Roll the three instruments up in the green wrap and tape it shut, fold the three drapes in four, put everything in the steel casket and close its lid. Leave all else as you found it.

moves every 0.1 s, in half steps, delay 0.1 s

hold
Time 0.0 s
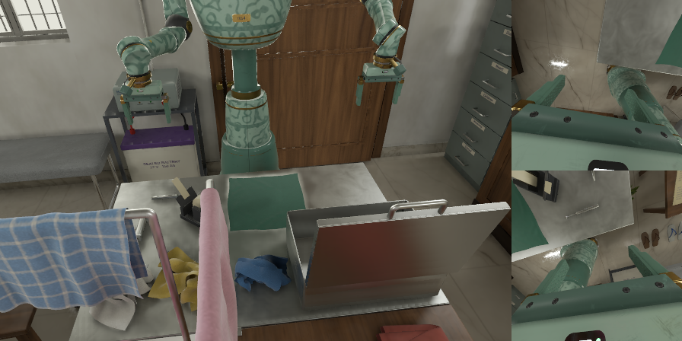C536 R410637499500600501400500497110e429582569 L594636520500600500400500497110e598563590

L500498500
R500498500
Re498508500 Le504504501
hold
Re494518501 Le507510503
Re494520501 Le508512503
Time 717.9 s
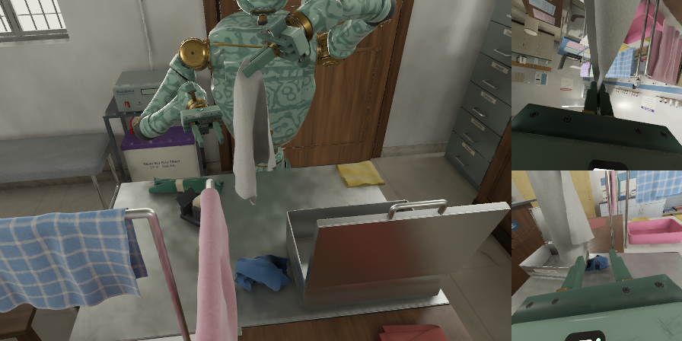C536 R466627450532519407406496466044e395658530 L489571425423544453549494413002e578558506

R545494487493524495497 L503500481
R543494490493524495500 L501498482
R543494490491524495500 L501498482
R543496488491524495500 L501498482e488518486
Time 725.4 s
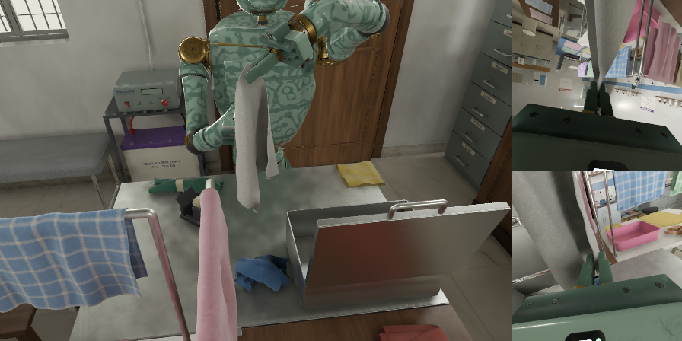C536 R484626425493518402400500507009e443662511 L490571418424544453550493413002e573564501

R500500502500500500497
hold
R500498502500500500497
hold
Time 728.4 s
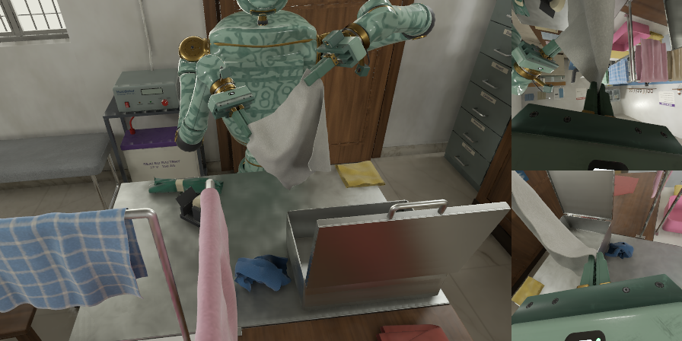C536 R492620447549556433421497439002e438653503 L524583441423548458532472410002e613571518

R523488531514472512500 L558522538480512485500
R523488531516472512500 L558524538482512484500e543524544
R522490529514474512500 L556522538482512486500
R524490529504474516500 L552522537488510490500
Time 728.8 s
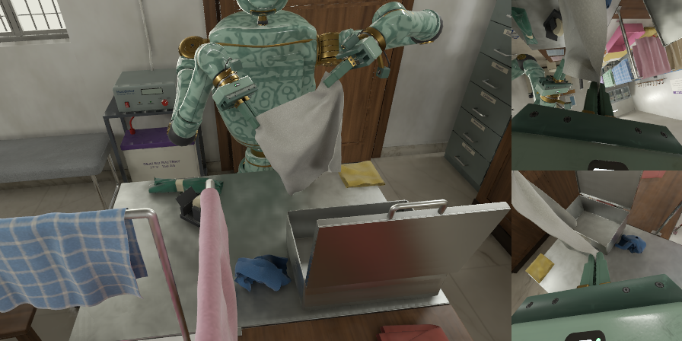C536 R497617454556567451435498424002e434643496 L537588449425550457520455413002e623578527

R528490528494474517500 L550522535497508492500
R530492526488474518500 L549522533501506494500
R532492526489474520500 L547524532501504496500
R532492526489474520500e508462485 L547522532499504496500
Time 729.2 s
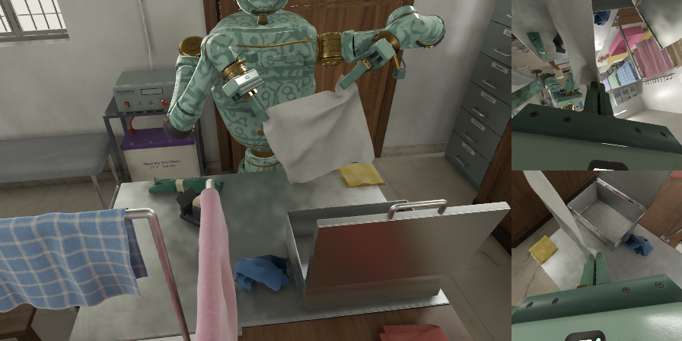C536 R503615459555573461452489413002e434635492 L548593456425552459512450414002e631584536

R532492526488474518500 L547522534499506494500
R530492526488474518500 L547522534
R530492524488474518500 L547522534501504496500
R532490524489474520500 L549522531501506496500
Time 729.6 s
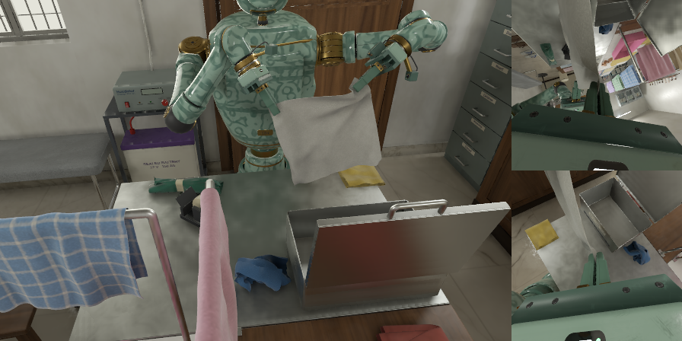C536 R510614464551578464472476407002e437627489 L559598463426554460508449414002e635590545

R530490526487474520500e513454490 L547522532501506496500
R530492526486476518500e513458492 L547524534499504494500
R530494526490478518500e525468494 L547524534499504494500
R540502527500486514500e536472495 L551526533501506496500
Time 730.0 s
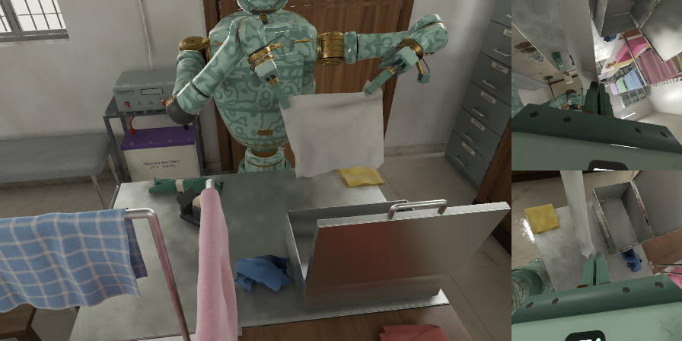C536 R516612469547582466492466406002e441618487 L568603469426556463504449414002e638596554

R548512527508496511500e540474498 L557530530501508496500
R551516531513502508500e543476502 L559532530501508496500
R549516533513504508500e545478504 L557530532501508496500
R549516533513504508500e549480505 L557530532501508496500
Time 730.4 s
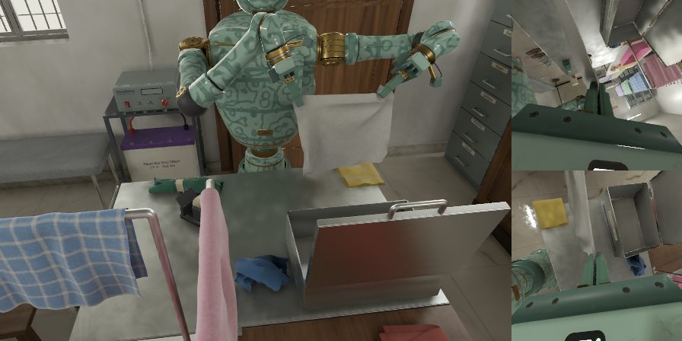C536 R525614475541587471503467406002e450612487 L580609476426558466499449414002e640601562

R549516529513502508500 L557530528501508494500
R540512523511502506500 L546524522501506496500
R527508516509502505500e521480505 L533516517501504496500e499522506
R520506515507502503500e512476502 L526512514501504496500e498536498
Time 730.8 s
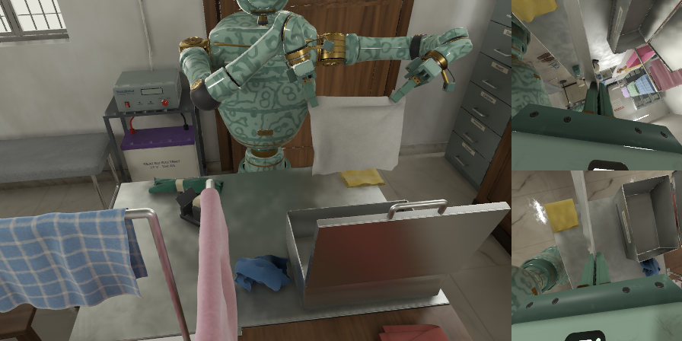C536 R537618482534592480503478403002e460608488 L593616483426560471492449414002e640606568

R520506513507502503500 L526512512e497542490
R516504510 L522512509502502498500e497536490
R507502505 L511504505502502498500e497520492
Le499502496
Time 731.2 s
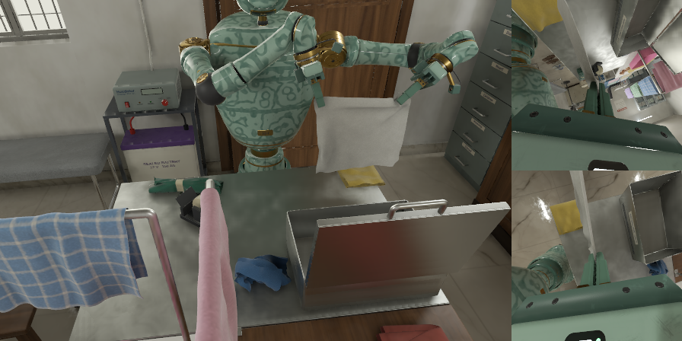C536 R542619484532593484503482402002e463605489 L598619486426562473489450414002e639614567

hold
hold
hold
hold
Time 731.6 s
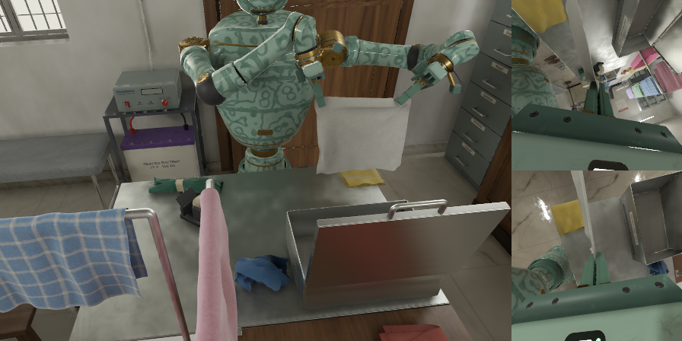C536 R542619485532593484503482402002e464605489 L598619486426562474488450414002e639614567

L500498500
hold
hold
hold
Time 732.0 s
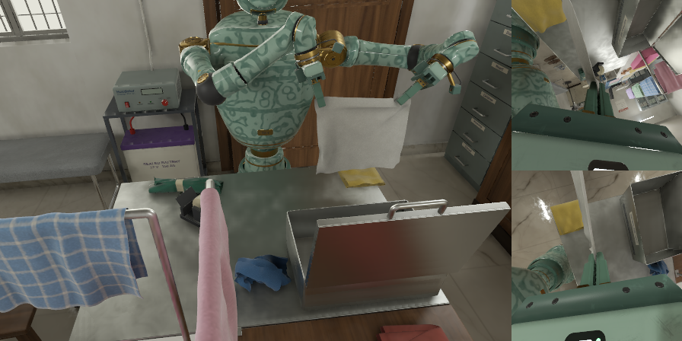C536 R542619485532593484503482402002e464605489 L598619486426562474488450414002e639614567

hold
hold
hold
hold
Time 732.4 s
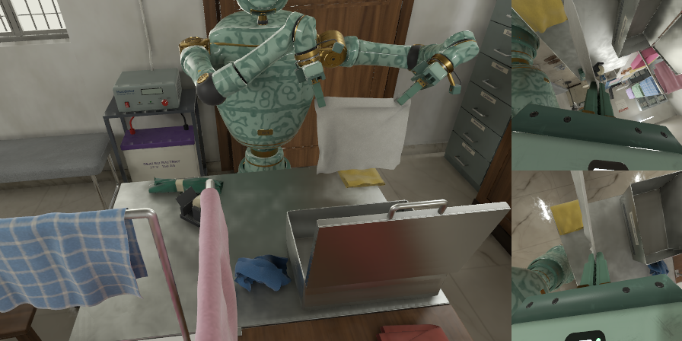C536 R542619485532593484503482402002e464605489 L598619486426562474488450414002e639614567

hold
hold
hold
hold
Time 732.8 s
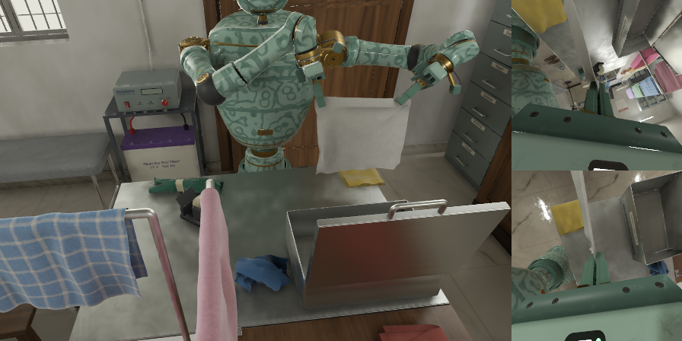C536 R542619485532593484503482402002e464605489 L598619486426562474488450414002e639614567

hold
hold
R488534484501504510500 L489534481491490495500e498514514
R481568464502506516500 L478568461484480490500e498518525
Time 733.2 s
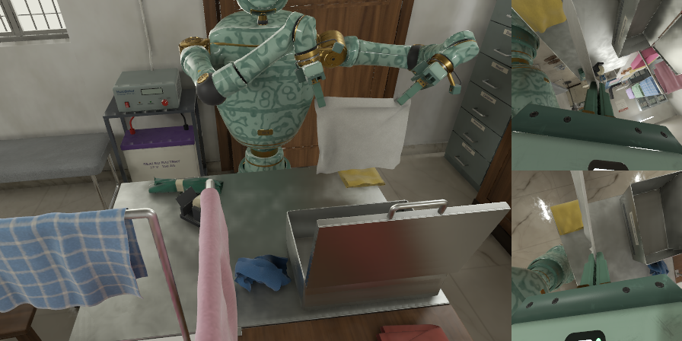C536 R542620484531594484503482402002e464605489 L598620486426562473489450414002e639614567

R485570438502504514500 L487570437482480488500e501490508
R494558418501502510500 L500556417480484489500e506456483
R499554409499502510500e517520508 L505552408483490494500e504432457
R501556409497504508500e519512507 L507554408488496500500e499432436
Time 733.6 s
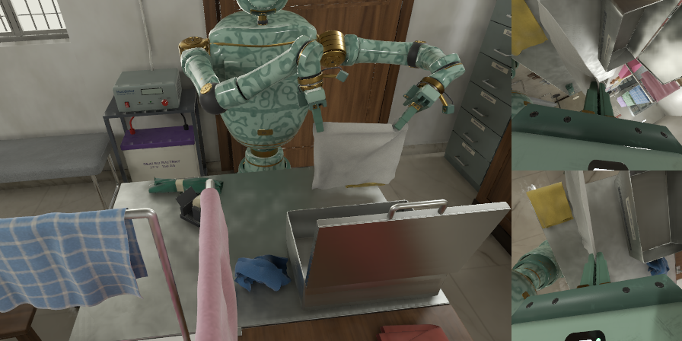C536 R540635470521597486503485401002e465613490 L595635471434562458495440420002e640611567

R500560419495502505500 L506558418490502501500e493446422
R498566432e509524507 L506562430492508503500e486478419
R497556450494502499500e507530509 L504552447494508503500e487512435
R497540464 L502546461494508503500e489536453
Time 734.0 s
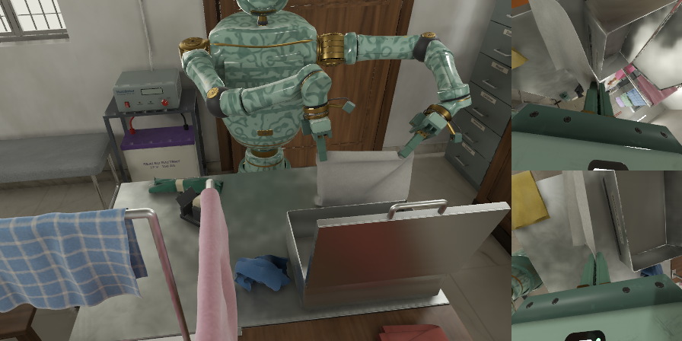C536 R540648454517597483503483402002e469617492 L596647455431558457493436424002e638600552

R498536472 L504538471494506503500e491542465
R498536470496500501500 L504532471494504503500e490544471
R497542466494500501500 L501540464490508501500e482552460
R498556458492500499500 L502556455486516498500e470570444
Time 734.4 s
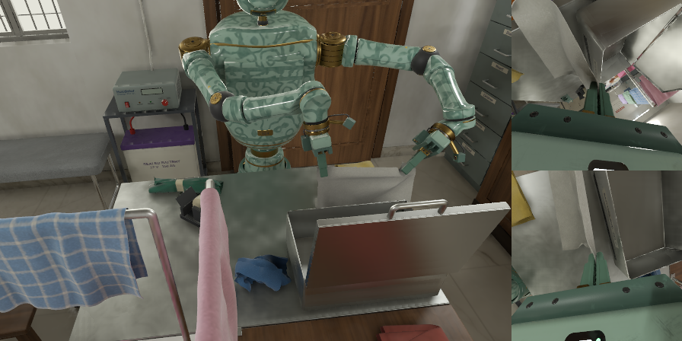C536 R541656447517597481503480402002e471621493 L596656448427554459490432427002e636608543

R497550462 L503550463490514497500e473556451
R495524480496502501500 L502526484e487526480
R495502497
L501496504
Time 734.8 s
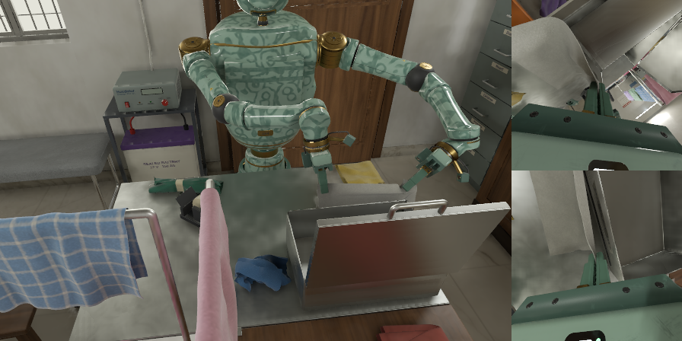C536 R541664442518596478503477403002e472623495 L596664442424552462484428432002e631619534

hold
hold
hold
hold
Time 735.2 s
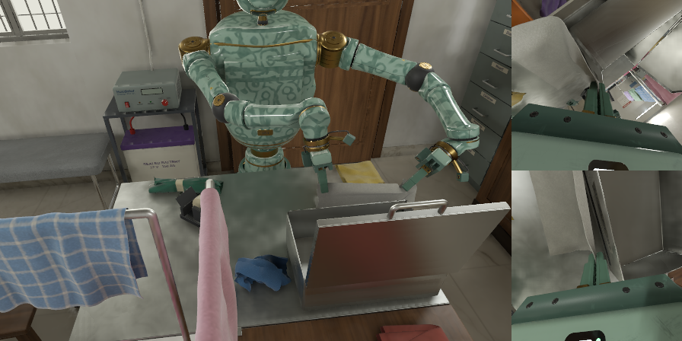C536 R541664442518596477502476403002e472623495 L596664442424552462484428432002e631619534

hold
hold
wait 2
R496498503 L500494502500498502500
R498482514498502502500 L498484514501490510500
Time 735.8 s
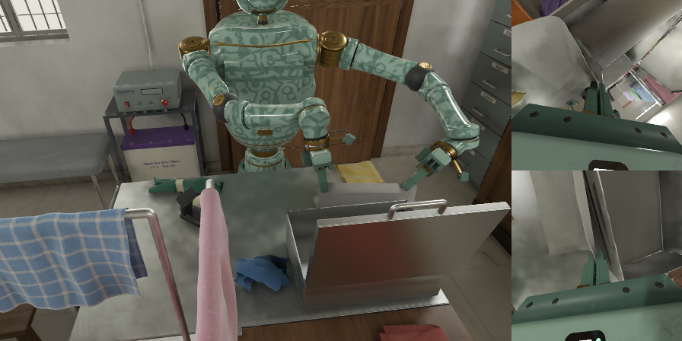C536 R541664442518596477502476403002e472623495 L596664443424552462484428432002e631619534

R498466529499502504500 L498474531505482520500
R497458535499502506500 L500468538507480523500
R499456536501502506500 L500466538507480523500
R499458535501502508500 L497466537507480523500
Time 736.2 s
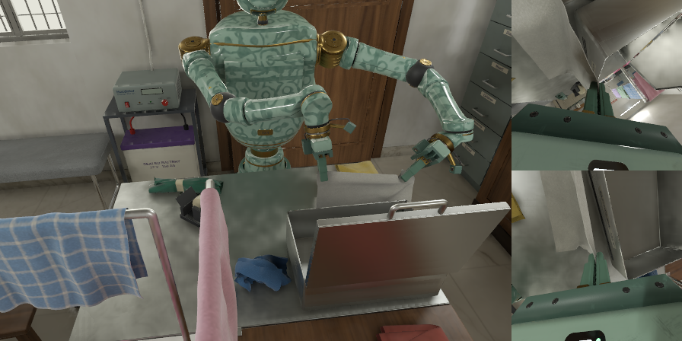C536 R541657448515596476502475403002e471622494 L596659449422544455502430429002e635619543

R499458535 L497466537508482525500
R499464533499500506500 L499468533511484521500
R498470527 L498470529517486518500
R498474525499502504500 L496470525521488517500
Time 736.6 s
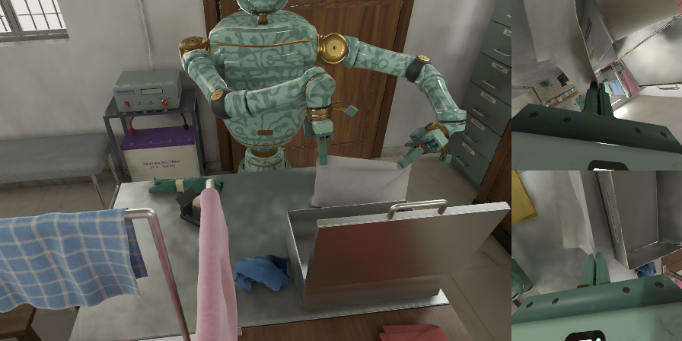C536 R541649455511596475503475403002e471619493 L596652456423535447523438425002e637620555

R498474525 L498472525520490515500
R498474527498500502500e495474493 L498472527520490515500
R498474527499500504500e491464491 L498472527520490515500e502494530
R498472527e495466493 L496474527520490515500e502498528
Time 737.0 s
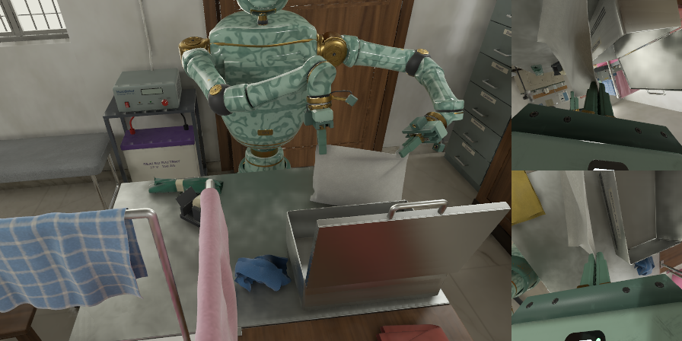C536 R541643460509596474502473404002e470615492 L596646461423535446536454419002e639617562

R498474527498502502500 L496474527521490517500e500506528
R498474527498502502500 L498472527521490517500e496522531
R498474527499500504500 L498470527518490516500e493534533
R498472531499500504500 L498470531514490514500e490536532
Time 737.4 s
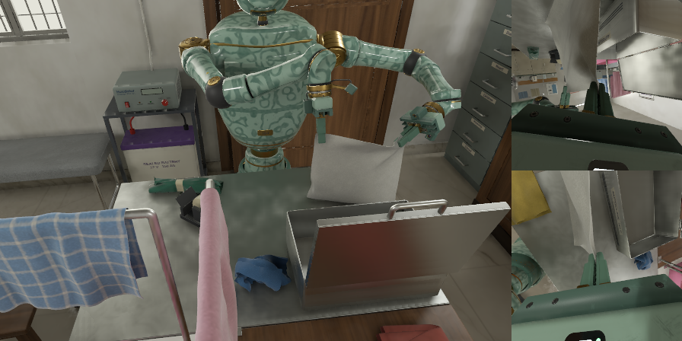C536 R540637466506596472502472404002e469609491 L596641467424534445547472417002e639619568

R497470535499502504500 L499468535510492513500e489534534
R495470537497502505500e498452500 L497466537508494513500
R497470537497500505500e498442502 L497464537508494515500
R497470537499500504500 L497466537508494515500
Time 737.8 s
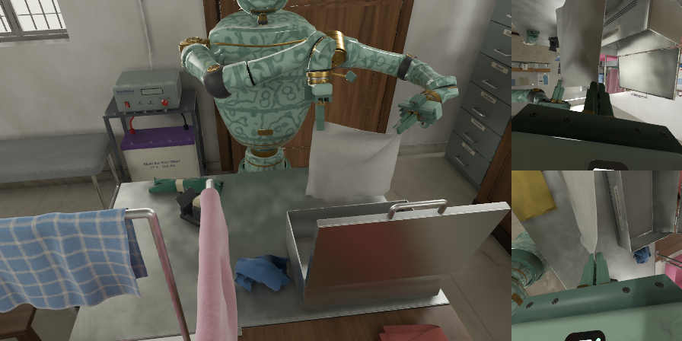C536 R540631473503595470502470405002e469601491 L595634474424531443555483418002e636626576

R497472535499502504500 L497468535508494513500
R497482521 L497480521505496507500
L499492506
hold
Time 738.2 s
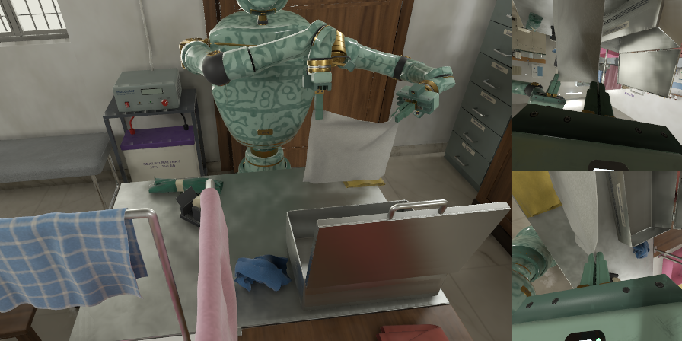C536 R539626479501595469502469405002e469591492 L595629480424528441559491420002e634629582

R500500500 L500500500
hold
hold
hold
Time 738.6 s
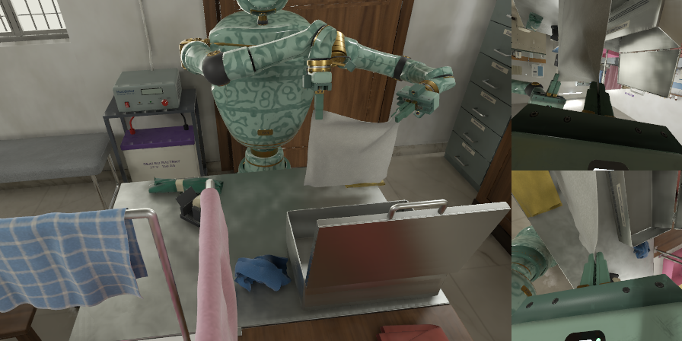C536 R539627479501595469502469405002e469591492 L595629480424528441559491420002e634629582

hold
hold
hold
hold
